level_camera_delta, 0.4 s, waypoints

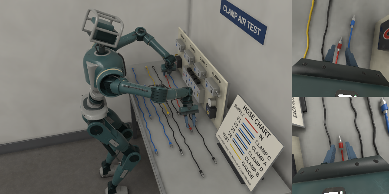R 234 1193 1378, 11 87 -48, -97 -1 -23, 32. L 122 1186 1997, -10 86 50, 98 1 18, 32. Base. Camera 1228, -2 58 82, 100 4 0

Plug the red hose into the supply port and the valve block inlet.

R503528487500500500500 L497528507500501500500 B500500500
